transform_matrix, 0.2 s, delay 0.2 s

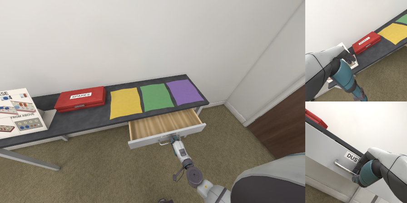R 413 -231 708, 64 0 -77, 77 0 64, 6, tips 22 48 153, 30 74 154, 6 75 154. L 422 550 1114, 0 0 -100, -100 0 0, 119, tips 21 13 152, 30 -130 154, 6 -130 154. Base. Head -14 48. Camera 166 -19 1487, 65 -16 -74, -24 -97 0
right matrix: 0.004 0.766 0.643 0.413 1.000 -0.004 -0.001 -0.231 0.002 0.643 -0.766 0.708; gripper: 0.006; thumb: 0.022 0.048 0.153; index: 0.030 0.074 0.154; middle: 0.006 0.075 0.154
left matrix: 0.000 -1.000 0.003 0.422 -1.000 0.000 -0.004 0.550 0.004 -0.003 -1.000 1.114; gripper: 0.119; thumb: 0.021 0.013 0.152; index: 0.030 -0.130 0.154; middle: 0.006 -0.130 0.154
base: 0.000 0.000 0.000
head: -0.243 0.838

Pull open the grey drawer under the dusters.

right matrix: 0.004 0.766 0.643 0.373 1.000 -0.003 -0.002 -0.231 0.001 0.643 -0.766 0.709; gripper: 0.000; thumb: 0.026 0.078 0.140; index: 0.029 0.053 0.146; middle: 0.006 0.065 0.150
left matrix: 0.000 -1.000 0.003 0.421 -1.000 0.000 -0.003 0.550 0.003 -0.003 -1.000 1.114
